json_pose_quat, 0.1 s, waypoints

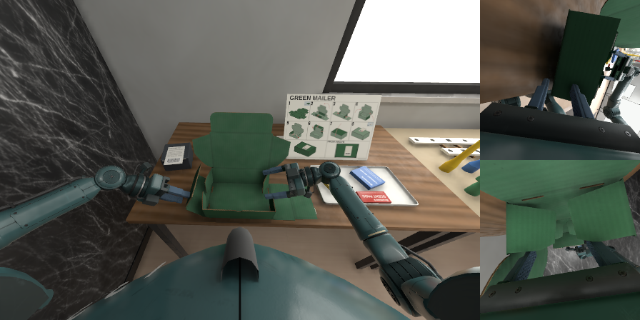R 463 -100 86, 4 94 -34, -100 3 -5, 94. L 407 199 85, 15 -72 -68, -3 -69 72, 40. Base. Head 0 45. Camera 108 1 564, 71 0 -71, 0 -100 0
{"right": {"position": [0.463, -0.100, 0.086], "rotation": [0.427, -0.581, 0.576, 0.385], "gripper": 0.094}, "left": {"position": [0.407, 0.199, 0.085], "rotation": [0.392, 0.917, 0.014, 0.075], "gripper": 0.040}, "base": [0.000, 0.000, 0.000], "head": [0.000, 0.787]}

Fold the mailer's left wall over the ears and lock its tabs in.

{"right": {"position": [0.459, -0.101, 0.067], "rotation": [0.406, -0.580, 0.589, 0.390]}, "left": {"position": [0.407, 0.179, 0.090], "rotation": [0.388, 0.919, 0.015, 0.073], "gripper": 0.055}, "head": [0.001, 0.786]}
